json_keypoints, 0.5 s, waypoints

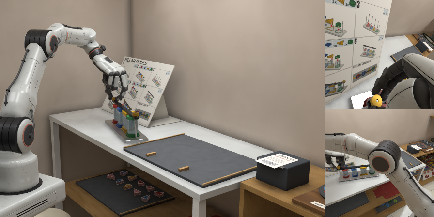R 704 65 926, 0 0 -100, 7 -100 0, 20, tips 21 46 176, 34 87 178, 9 87 177, -14 61 80, -31 59 72. Base. Camera -880 -1124 1350, 84 49 -24, 51 -86 0
{"arm": {"points": [704.4, 65.4, 1046.1, 702.6, 85.1, 926.1, 705.5, 45.1, 926.2], "thumb": [20.8, 46.0, 176.5], "index": [34.1, 87.4, 177.6], "middle": [8.9, 87.3, 177.4], "ring": [-14.2, 61.3, 79.6], "little": [-31.1, 59.2, 72.5]}, "base": [0.0, 0.0, 0.000]}

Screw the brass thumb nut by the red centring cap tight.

{"arm": {"points": [704.3, 64.9, 1059.3, 690.9, 86.7, 939.2, 717.7, 42.4, 939.3], "thumb": [20.7, 39.7, 176.5], "index": [34.1, 93.3, 177.4], "middle": [8.9, 93.5, 177.4], "ring": [-14.2, 60.8, 83.1], "little": [-31.1, 58.2, 75.5]}, "base": [0.0, -0.1, 0.000]}
